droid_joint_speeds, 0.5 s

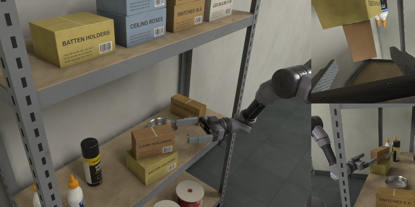R joints 85 82 72 -45 -110 62, 333 -531 153, 100 -6 8, 6 100 0, 110. Torso joints 21. Camera 766 244 785, -32 -80 -50, -93 37 1

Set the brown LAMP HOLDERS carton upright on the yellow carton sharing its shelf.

[0.07, -0.03, 0.04, -0.04, -0.04, 0.01, 0.00, 0.000]
